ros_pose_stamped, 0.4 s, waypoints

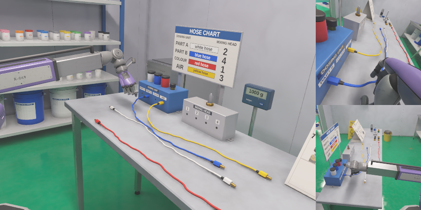R 772 167 69, 31 12 -94, 12 -99 -9, 25, tips 16 18 107, 16 78 106, 6 36 87, -9 31 78, -19 32 70. Base. Camera 455 -1111 479, 32 89 -33, 95 -31 6
pose: {position: {x: 0.7722, y: 0.1670, z: 0.0694}, orientation: {x: -0.985, y: -0.052, z: -0.158, w: 0.054}}
gripper: {position: 0.0246}
thumb: {thumb_x: 0.0161, thumb_y: 0.0175, thumb_z: 0.1066}
index: {index_x: 0.0161, index_y: 0.0784, index_z: 0.1058}
middle: {middle_x: 0.0058, middle_y: 0.0358, middle_z: 0.0867}
ring: {ring_x: -0.0086, ring_y: 0.0314, ring_z: 0.0780}
little: {little_x: -0.0186, little_y: 0.0323, little_z: 0.0702}
base: {forward: 0.0000, left: 0.0000, turn_left: 0.000}

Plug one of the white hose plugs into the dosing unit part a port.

pose: {position: {x: 0.7624, y: 0.1615, z: 0.0691}, orientation: {x: -0.973, y: -0.154, z: -0.158, w: 0.071}}
gripper: {position: 0.0085}
thumb: {thumb_x: 0.0170, thumb_y: 0.0291, thumb_z: 0.1024}
index: {index_x: 0.0178, index_y: 0.0660, index_z: 0.1025}
middle: {middle_x: 0.0058, middle_y: 0.0357, middle_z: 0.0847}
ring: {ring_x: -0.0086, ring_y: 0.0304, ring_z: 0.0760}
little: {little_x: -0.0176, little_y: 0.0323, little_z: 0.0692}
base: {forward: 0.0001, left: 0.0001, turn_left: 0.000}
